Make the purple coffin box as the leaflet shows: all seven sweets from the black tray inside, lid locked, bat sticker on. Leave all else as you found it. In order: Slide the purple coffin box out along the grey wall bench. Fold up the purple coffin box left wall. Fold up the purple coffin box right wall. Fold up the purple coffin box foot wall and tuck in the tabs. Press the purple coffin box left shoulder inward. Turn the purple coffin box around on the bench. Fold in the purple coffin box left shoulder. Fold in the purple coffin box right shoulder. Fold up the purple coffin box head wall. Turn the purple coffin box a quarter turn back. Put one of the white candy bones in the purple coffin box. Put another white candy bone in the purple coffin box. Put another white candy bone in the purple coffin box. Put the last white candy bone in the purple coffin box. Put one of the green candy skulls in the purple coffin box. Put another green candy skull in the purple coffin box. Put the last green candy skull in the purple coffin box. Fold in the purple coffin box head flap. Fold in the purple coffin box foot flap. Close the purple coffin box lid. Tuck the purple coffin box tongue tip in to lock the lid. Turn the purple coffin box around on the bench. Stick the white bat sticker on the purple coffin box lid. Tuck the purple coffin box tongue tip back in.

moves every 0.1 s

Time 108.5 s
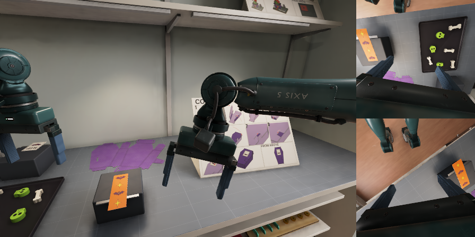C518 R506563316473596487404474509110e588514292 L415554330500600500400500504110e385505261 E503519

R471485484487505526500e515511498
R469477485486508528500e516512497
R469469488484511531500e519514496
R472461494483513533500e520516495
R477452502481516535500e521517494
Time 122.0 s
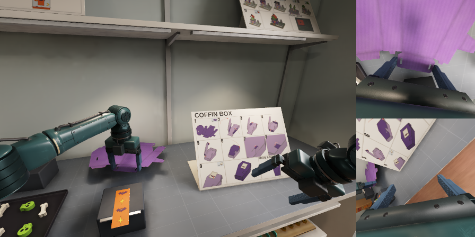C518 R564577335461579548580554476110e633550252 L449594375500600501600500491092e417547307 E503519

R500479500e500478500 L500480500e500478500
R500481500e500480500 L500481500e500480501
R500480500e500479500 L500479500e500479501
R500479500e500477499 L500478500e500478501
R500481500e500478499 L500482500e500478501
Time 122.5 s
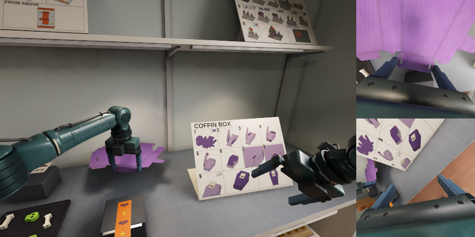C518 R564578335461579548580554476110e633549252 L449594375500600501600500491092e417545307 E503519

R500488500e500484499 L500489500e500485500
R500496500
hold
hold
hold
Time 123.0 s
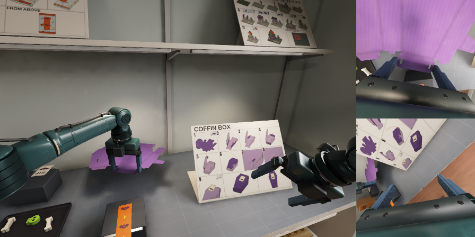C518 R564579335461579548580554476110e633548251 L449595375500600501600500491092e417545307 E503519

hold
B497500501
B487498505
B473495511
B460492517
B454491519
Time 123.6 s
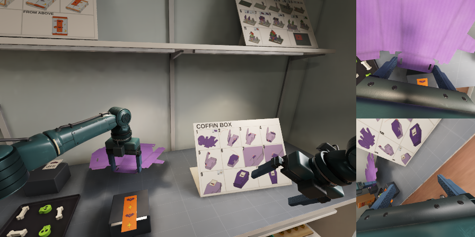C519 R564579335461579548580554476110e633548251 L449595375500600500600500491092e417545307 E503519

B457492518
B470495513
B487498506
hold
hold
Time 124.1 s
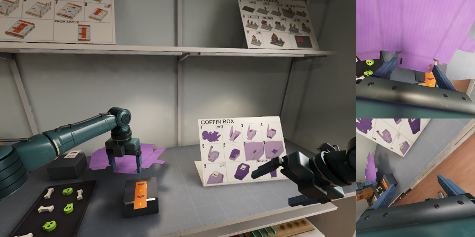C518 R564579335461579548580554476110e633548251 L449595375500600501600500491092e417545307 E503519

hold
hold
hold
hold
E494509
E477532
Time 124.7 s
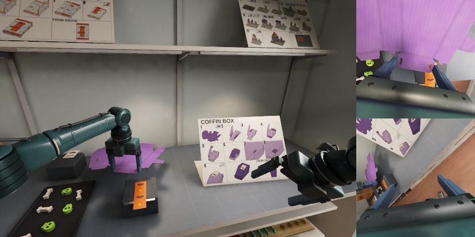C519 R563579335461579548580554476110e633548252 L448595375500600501600500492092e416545307 E503519

E456562
E441584
E441585
E456563
hold
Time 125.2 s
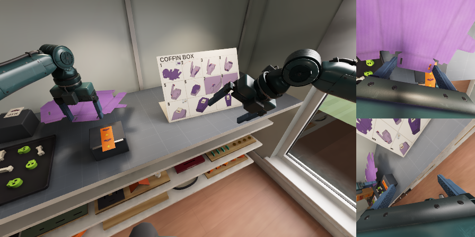C538 R536571348451579537584554495110e623541284 L415587360500600501599500515092e400538287 E489539

hold
hold
hold
hold
hold
L512495484500503500500
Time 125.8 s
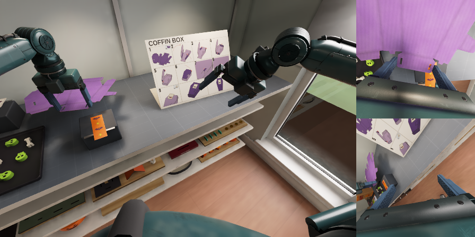C543 R530569351449579534584554500110e620539292 L408586355500600500598500520092e397536282 E486543

L525491468500506500500
L533491464500507500500
L538493468500507500500
L542497472500507500500e496496496
L543499475499507499500
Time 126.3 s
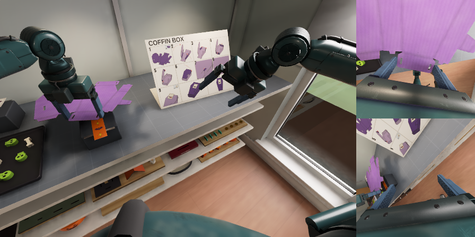C543 R530569351449579534584554500110e620539292 L428582339499600501600501508092e389535275 E486543

L545500477499507499500
L547500480499506499500
L548500483500506500500
L548500485500506500500
L547500487500505499500
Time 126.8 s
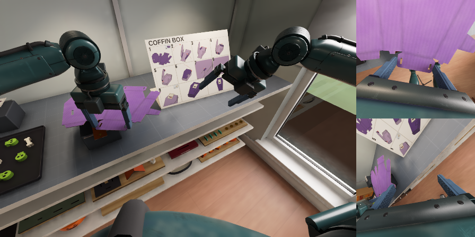C543 R530569351449579534584554500110e620539292 L453582330499600501600501496092e395535281 E486543

L547500488499505499500e525496518
L548500489499505500500
L549500491500505500500
L549503492500505499500
L549505493500505499500
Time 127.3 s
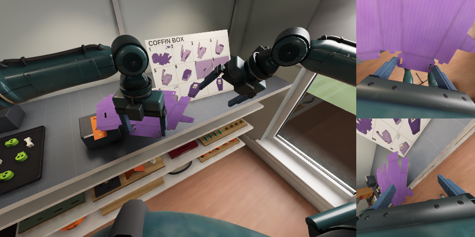C543 R530569351449579534584554500110e620539292 L476583326500600500599500488092e411534291 E486543

L549505494500505500500
L545504495500504500500e536499512
L528503497e524497507
L510501499501501499500
hold
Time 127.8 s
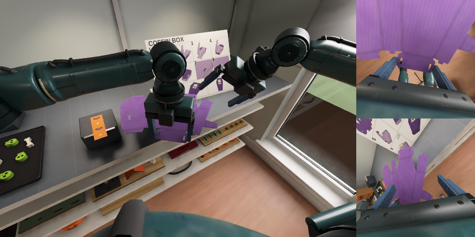C543 R530569351449579534584554500110e620539292 L494585324500600501598500482092e425534296 E486543

hold
hold
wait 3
L499500501
hold
hold
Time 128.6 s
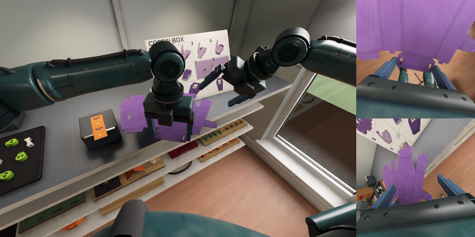C543 R530569351449579534584554500110e620539292 L494585324500600501598500482092e425535296 E486543

hold
L501514503
L501529506500499500500
L501536504
L500535501
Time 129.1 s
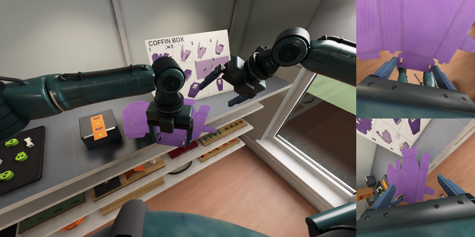C543 R530569351449579534584554500110e620539292 L494595325500600500599500483092e425540296 E486543

L500534500
L500534500
L500528500
L500522500
L500519500
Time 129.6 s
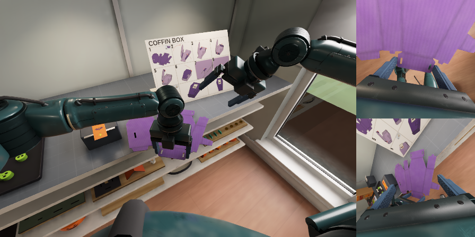C543 R530569351449579534584554500110e620539292 L494611326500600501599500483092e426549295 E486543

L500518499
L500511500
hold
hold
hold
L500500500500500500518
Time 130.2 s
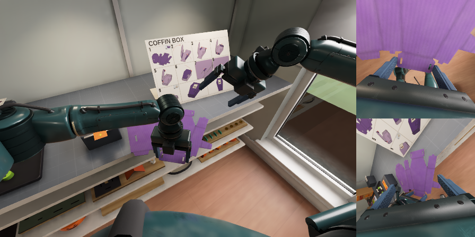C543 R530569351449579534584554500110e620539292 L494616325500600501599500483092e426552295 E486543

R498501500500500500460 L500501500
R489503497500500500460
R479506494500500500460 L500498500e498495500
R474508493500500500460 L498484500505498498500
R473508492500500500460 L496471501512495495460
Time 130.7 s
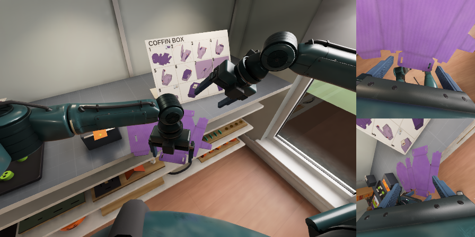C543 R522572349449579534584554500080e616539296 L494614325501600504599500484110e425549295 E486543

R473508492500501500460 L492475502522492492460
R475507493500501500460 L488488502529489489460
R485505496500500500460 L486496500531488488460
R495502499 L486498500531488487460
R500500500 L487498500532488487460
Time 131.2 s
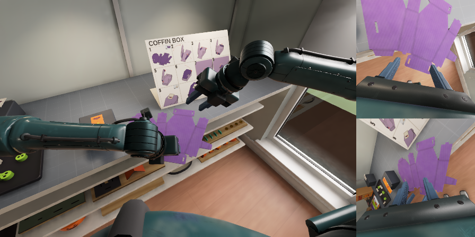C543 R513575347449579535584554500035e611541303 L487607326512584553599486500073e408549288 E486543

L486497500532488487460
L484497501533488487466
L483497501533487488500
L483497499533487488500
L482497498532487488500
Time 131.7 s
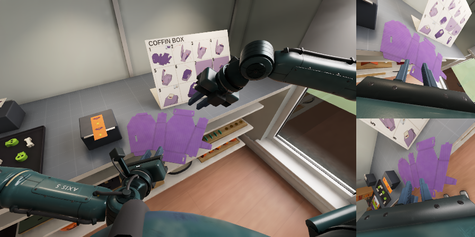C543 R513575347449579535584554500022e611541303 L479606326509535593593463505030e401568279 E486543

L478499495529488489500e502529485
L476501493525490491500
L484501495515495495500
hold
hold
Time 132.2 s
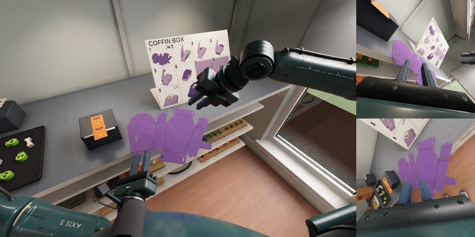C543 R513575347449579535584554500022e611541303 L470605323499500600586450501030e401578273 E486543

L500500501
hold
hold
L503505503500499488500
L506509505500499475500
L507511506500499470500e506515493
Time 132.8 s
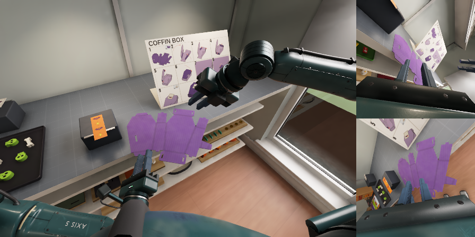C543 R513575347449579535584554500022e611541303 L472608324498500600573431501030e402581271 E486543

L507511507500500470500e507513494
L508511507500500471500e507514493
L507511506500500471500e507514492
L507511506500500470500e507513492
L506511508500500471500e507512493
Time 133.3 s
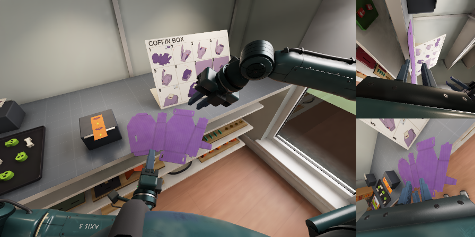C543 R513575347449579535584554500022e611541303 L475614328498500600526403500030e406589267 E486543

L506510512499499474500e508510496
L506509516499500478500
L504506523500500487500
L501503527500500496470
L500500520
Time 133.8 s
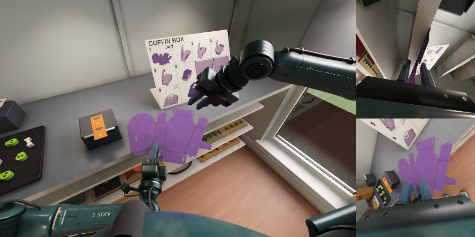C543 R513574347449579535584554500022e611541303 L477617339497500600500400500021e411591267 E486543

hold
hold
hold
hold
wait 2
L500499499499500515500e500494507
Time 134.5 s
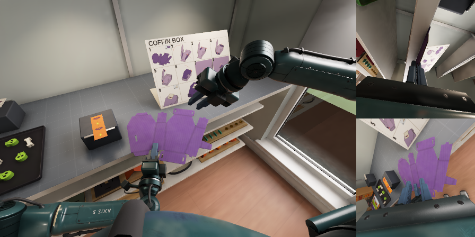C543 R513574347449579535584554500022e611541303 L477617340498500600500400500001e411591268 E486543

L501495499499500529500
L502492500500500535500
L503492500500501536500e502486514
L505493499499501536500e504484515
R500500500 L506494499499500536500e506485515
